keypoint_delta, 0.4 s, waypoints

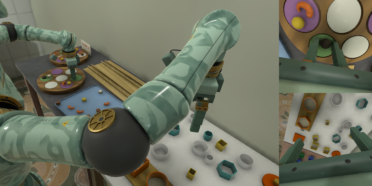R 158 339 392, 0 100 0, 13 0 99, 110. L -339 592 946, 0 100 0, -43 0 91, 31. Base. Camera 634, 3 59 81, 100 -5 0

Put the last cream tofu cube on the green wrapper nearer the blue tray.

R500500500 L514477491499499499503499501 B500500500
